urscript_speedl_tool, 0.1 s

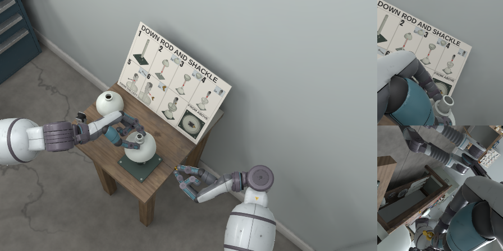R 95 1144 366, -83 2 56, -52 34 -78, 0, tips 22 48 153, 25 67 155, 9 56 78. L -47 1148 478, 81 52 -28, -33 1 -94, 14, tips 22 -34 153, 23 -81 155, 9 -56 78. Base. Camera 1368, 10 90 42, 99 -11 0

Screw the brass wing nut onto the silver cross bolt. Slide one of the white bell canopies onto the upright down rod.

speedl(in_tool([0.000, 0.000, 0.000, 0.00, 0.00, 0.00]), a=5) # right
rq_move(254) # right
set_thumb([0.000, 0.000, 0.000]) # right
set_index([0.000, 0.000, 0.000]) # right
set_middle([0.000, 0.000, 0.000]) # right
speedl(in_tool([-0.184, 0.001, 0.112, 0.00, 0.00, 0.00]), a=5) # left
rq_move(255) # left
set_thumb([0.000, 0.000, 0.000]) # left
set_index([0.000, 0.000, 0.000]) # left
set_middle([0.000, 0.000, 0.011]) # left
set_base([0.000, 0.000, 0.00])
